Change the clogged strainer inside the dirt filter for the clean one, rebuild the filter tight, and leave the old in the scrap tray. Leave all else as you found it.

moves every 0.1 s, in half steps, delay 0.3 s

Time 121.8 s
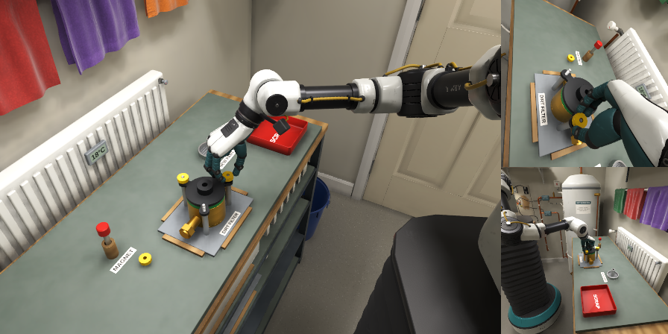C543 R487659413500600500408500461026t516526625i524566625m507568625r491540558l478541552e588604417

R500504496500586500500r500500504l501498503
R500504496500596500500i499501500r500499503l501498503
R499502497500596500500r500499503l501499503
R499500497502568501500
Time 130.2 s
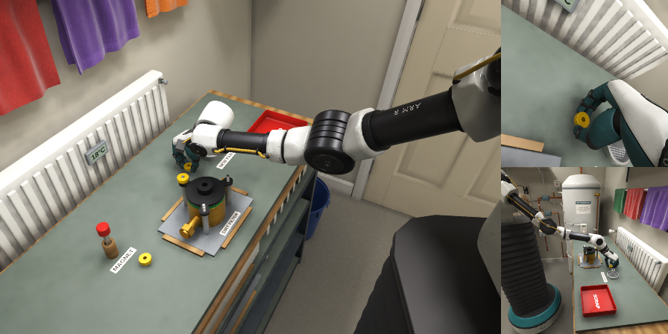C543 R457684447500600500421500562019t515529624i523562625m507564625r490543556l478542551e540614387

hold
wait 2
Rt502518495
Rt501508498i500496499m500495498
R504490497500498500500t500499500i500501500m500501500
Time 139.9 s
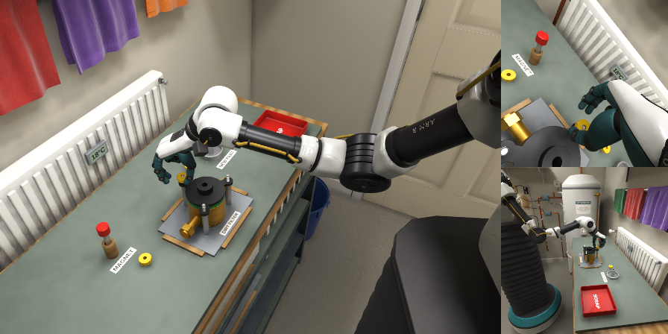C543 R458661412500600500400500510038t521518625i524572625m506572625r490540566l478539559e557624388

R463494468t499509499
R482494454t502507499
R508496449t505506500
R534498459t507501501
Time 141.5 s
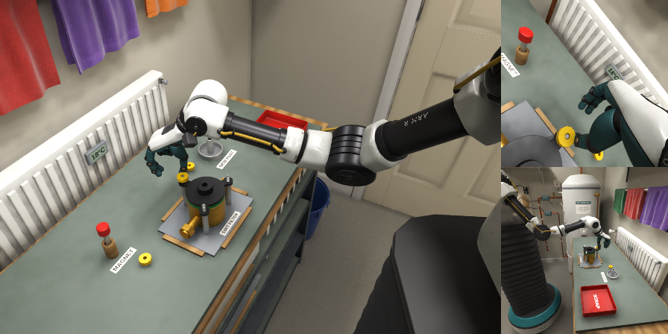C543 R449660414500600500400500509034t511522624i524572625m506572625r490540566l478539559e548621384

R555498496t502497500
R557496520t500497500
R545496527t499497500
R522496514t499499500
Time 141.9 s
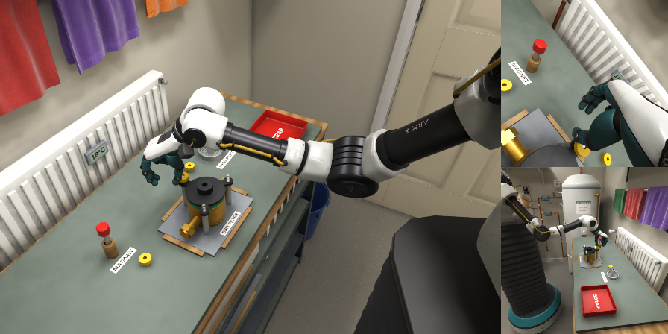C543 R454660407500600500400500509033t516524624i524572625m506572625r490540566l478539559e555626384

Rt499500500
R500496496t499501500
hold
Rt500505500i500496500m500495500
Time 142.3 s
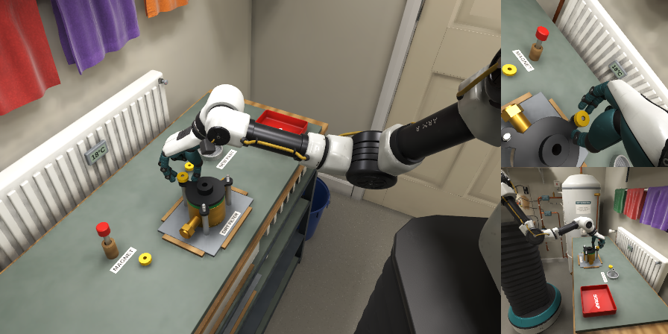C543 R461660412500600500400500510036t516521624i524572625m506572625r490540566l478539559e561625389

hold
Rt500505500i500496500m500495500
R500496500500498500500t500504500i500496500m500495500
R501496498500496500500t500504500i500496500
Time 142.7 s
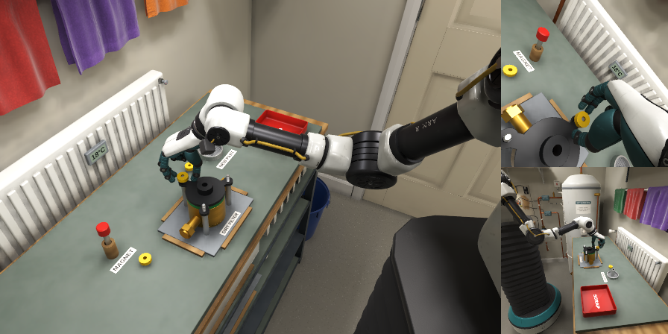C543 R461660411500600500400500509031t515524624i524570625m506569625r490540566l478539559e561625389

R501496498500492500500t500501500i500499500m500499500
R501496498500484500500t500507498i500498499m500497498r500500499
R501496498500458500500t501515495i499495498m500493496r500500497l501500497
R501496498500432500500t502520493i499492497m500490495
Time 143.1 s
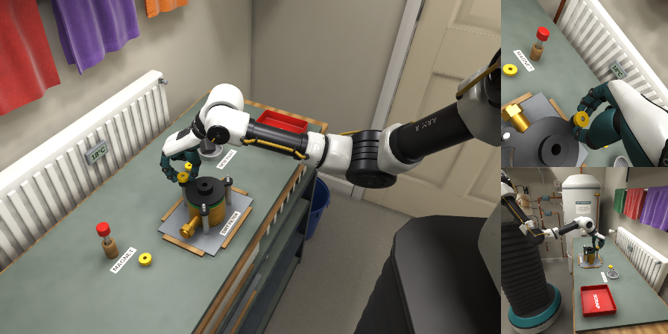C543 R461660412500600500400500508023t515528625i524565625m506565626r490540566l478539559e561625389

R501496498500418500500t501516495i499493498m500491497r500500497
R501496498500414500500t501517494i499492498m500490496r500500497l501500498
R501494498499412502500l500500498
R501492498499416502500r500500497l500500498
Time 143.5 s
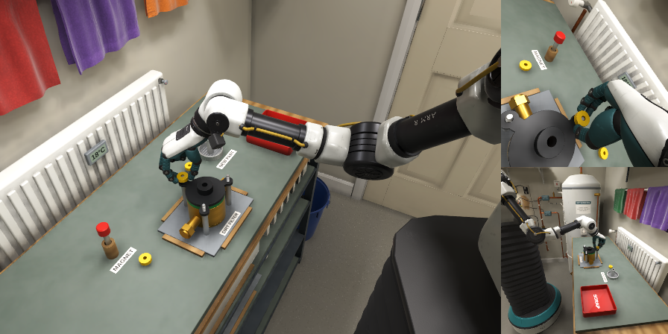C543 R461660412501600501405501468019t516530623i524565624m506565625r490540563l479539556e557620395

R502488497499446502500t501517495r500500497l500500498
R500486496500476500500
Rt500514496i499494498m499492497r500501498l500501498
Rt500511497i499496499m499493498
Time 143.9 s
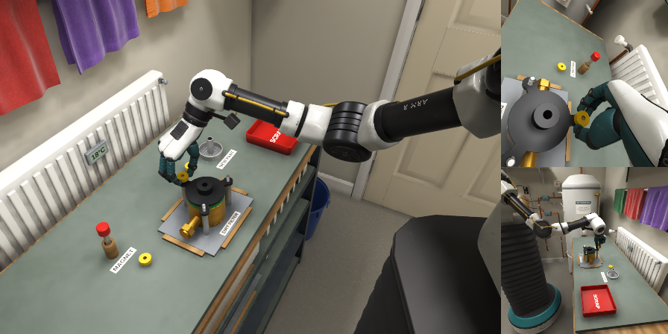C543 R461660412500600500434500425019t516530623i524564625m507565625r490540559l479539554e545612396

Rr500501498
Rr499501499l500501499
hold
R504492497
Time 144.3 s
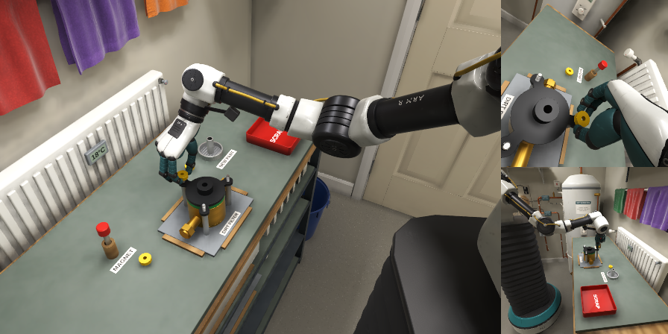C543 R461659412500600500435500424020t515530624i524564625m506565625r490541558l479540552e544611396

R504486497r500502499l500501499
R503480499
R501476498
R492474493500510500500
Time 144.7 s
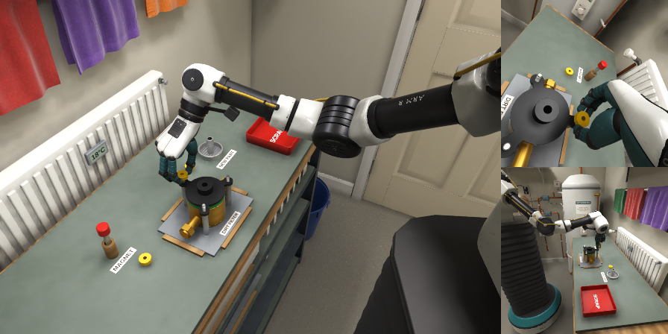C543 R461658412500600500435500424020t515530624i523565625m506564625r490542556l478542551e545611396

R477478487500528500500
R455488478500556500500
R432498467500584500500
R416512458500600500500t500513496i499495499
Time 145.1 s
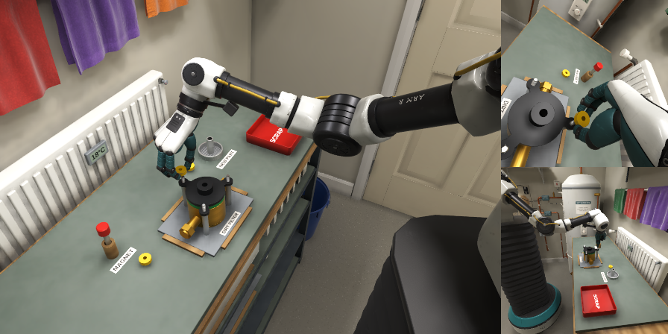C543 R457654411500600500426500432020t515530624i523565625m506564625r490543556l478542551e545611396

R411528455502606501500t501515496i499494499m500492497
R418542459502596501500t501518494i499492498m500490496
R435556469502576501500
R459564479503552502500t501519494i499491497m500488496
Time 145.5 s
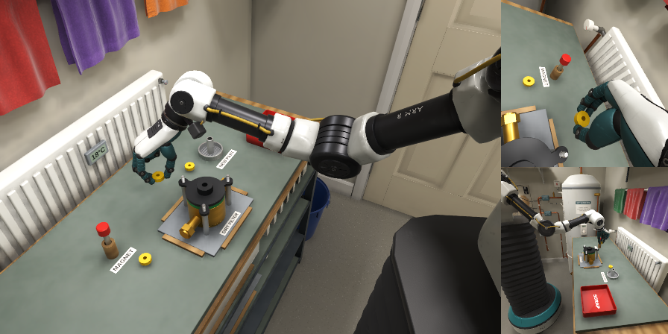C543 R443657404501600499401501484020t515530624i523565625m506565625r490543556l478542551e540618381

R483572489
R498572495
R503566499
R503556499t500514497i499495499m500492497
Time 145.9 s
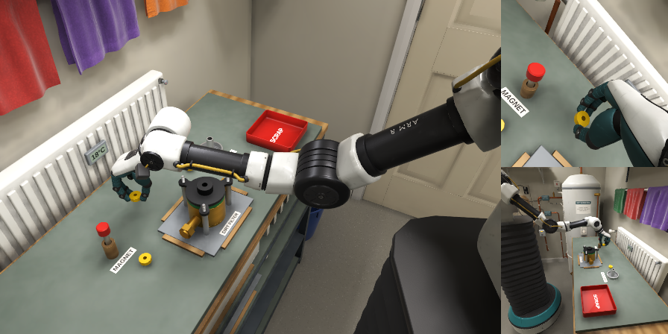C543 R434670400500600500402500522019t515530624i524564625m506564625r490543556l478542551e533617368

R502542497t500513497
R502528497
R502514497t501514496
R504506497
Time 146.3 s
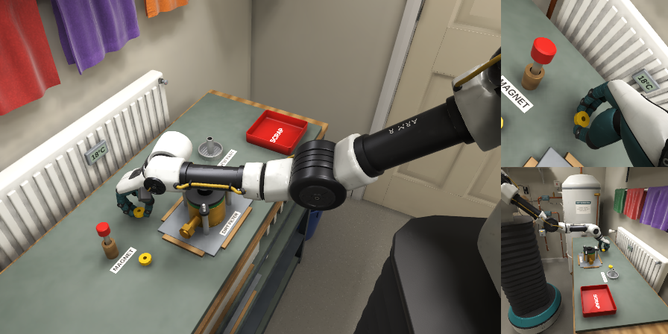C543 R434682400500600500402500522020t515529624i524564625m506564626r490543556l478542551e530615367

hold
hold
hold
hold
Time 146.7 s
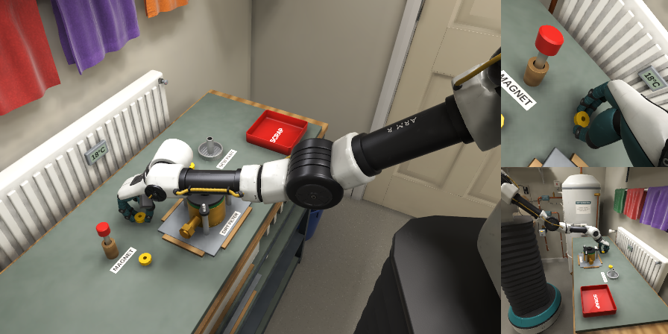C543 R434684400500600500402500522020t515529624i524564625m506564626r490543556l478542551e529615367

Rt500508498i500497499m500495498
Rt500501500i500499500m500499500
R503490499t500498500i500502500m500502500
R503482499t500496500i500504500m500504500
R501466498t500491500i500510500m500510500r500499502l500499501
R502450497t500486499i500514500m500514499r500498504l500499503
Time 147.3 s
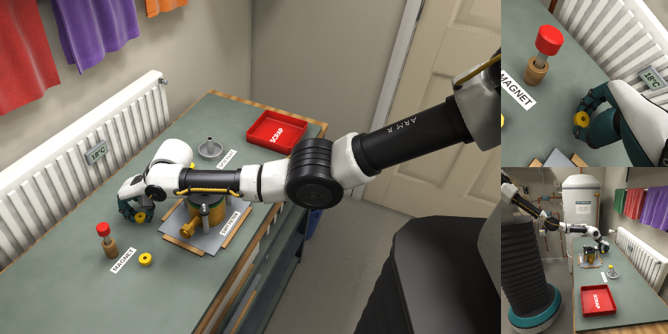C543 R434684400500600500402500522022t515528625i524565625m506565626r490543556l478542551e529615367

R502432497t500490500i500510500m500510500r500497505l501498506
R505420498r500499506l501499504
R524410502m500501500
R550408505r500501503l500500502
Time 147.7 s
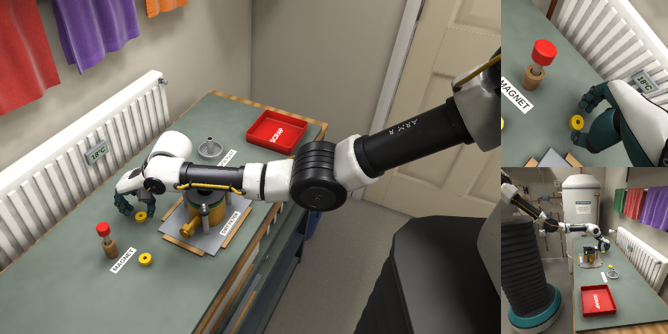C543 R434674400500600500402500522049t515515624i524579625m506579625r490540561l478540555e532617367

R582422509r500500502
R609442510498498499500r500500502
R628462512l500500502
R639476513
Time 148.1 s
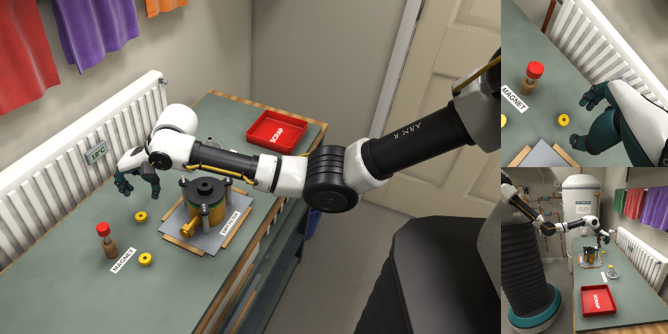C543 R442659401499600501403499522050t515514625i524579625m506579625r490541564l478540557e541623372

R625492510498498499500
R597504506l501499501
R558512502499498497500
R525518500
